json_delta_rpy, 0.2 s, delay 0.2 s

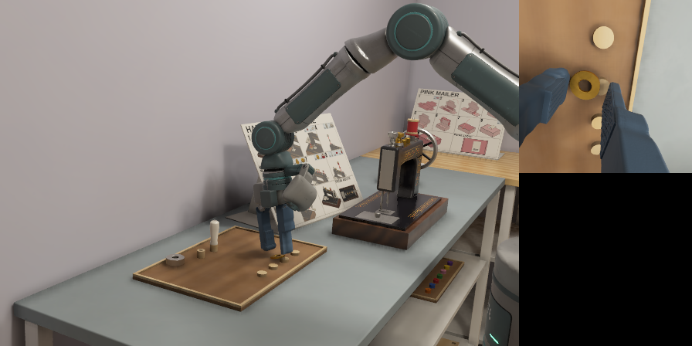R 588 -158 40, -17 13 -98, -79 58 21, 38. Base. Camera 514 1173 521, 10 -97 -23, -99 -12 5

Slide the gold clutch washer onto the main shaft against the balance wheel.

{"arm": {"position": {"x": 3.2, "y": 1.0, "z": 3.3}, "rotation": {"roll": -0.4, "pitch": -0.1, "yaw": -10.8}}}
